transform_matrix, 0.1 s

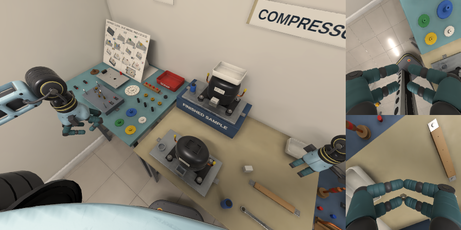R 408 -459 892, 0 0 -100, -57 82 0, 0, tips 19 -6 109, 19 7 108, -19 10 108, -19 -10 108. L 317 387 1037, 0 0 -100, 63 -77 0, 14, tips 19 15 109, 19 -15 109, -19 -15 109, -19 15 109. Base. Camera 123 16 1493, 58 13 -80, 22 -97 0
right matrix: -0.820 -0.572 0.004 0.408 -0.572 0.820 -0.002 -0.459 -0.002 -0.004 -1.000 0.892; gripper: 0.000; thumb: 0.019 -0.006 0.109; index: 0.019 0.007 0.108; middle: -0.019 0.010 0.108; ring: -0.019 -0.010 0.108
left matrix: 0.773 0.634 -0.004 0.317 0.634 -0.773 0.003 0.387 -0.001 -0.004 -1.000 1.037; gripper: 0.014; thumb: 0.019 0.015 0.109; index: 0.019 -0.015 0.109; middle: -0.019 -0.015 0.109; ring: -0.019 0.015 0.109
base: 0.000 0.000 0.000

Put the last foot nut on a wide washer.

right matrix: -0.553 -0.833 0.000 0.418 -0.833 0.553 0.007 -0.385 -0.006 0.004 -1.000 0.893; thumb: 0.019 -0.005 0.108; index: 0.019 0.006 0.107; middle: -0.019 0.008 0.107; ring: -0.019 -0.008 0.107
left matrix: 0.773 0.634 -0.003 0.317 0.634 -0.773 0.002 0.387 -0.001 -0.004 -1.000 1.037; ring: -0.019 0.015 0.110
